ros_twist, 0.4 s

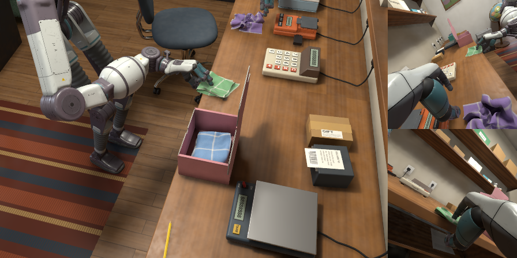R 569 21 744, 72 2 -70, 70 -1 72, 29, tips 21 24 153, 22 92 155, 9 55 93. L 662 499 866, 1 -16 -99, -48 87 -14, 30, tips 21 -23 153, 22 -93 154, 9 -54 93. Base. Camera 1004 -1024 1743, -28 60 -75, 91 42 0

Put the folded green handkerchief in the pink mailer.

right_twist: {linear: {x: -0.006, y: -0.003, z: 0.010}, angular: {x: 0.00, y: 0.00, z: 0.00}}
right_gripper: {position: 0.018}
right_thumb: {thumb_x: 0.000, thumb_y: 0.012, thumb_z: 0.000}
right_index: {index_x: 0.004, index_y: -0.015, index_z: 0.000}
right_middle: {middle_x: 0.000, middle_y: 0.000, middle_z: 0.000}
left_twist: {linear: {x: 0.000, y: 0.000, z: 0.000}, angular: {x: 0.00, y: 0.00, z: 0.00}}
left_gripper: {position: 0.030}
left_thumb: {thumb_x: 0.000, thumb_y: 0.000, thumb_z: 0.000}
left_index: {index_x: 0.000, index_y: 0.000, index_z: 0.000}
left_middle: {middle_x: 0.000, middle_y: 0.000, middle_z: 0.000}
cmd_vel: {linear: {x: 0.000, y: 0.000}, angular: {z: 0.000}}
